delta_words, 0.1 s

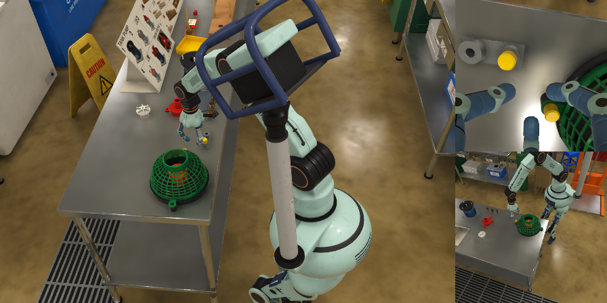R -193 1268 1297, 0 100 0, -46 0 -89, 38, tips 0 -27 146, 23 13 147, -23 14 146. Base. Camera 2169, -4 72 69, 100 5 0

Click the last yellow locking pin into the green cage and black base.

R right 25 up 1 away 18 cw 9 open 1t500500500i500500500m499500500 B500500500
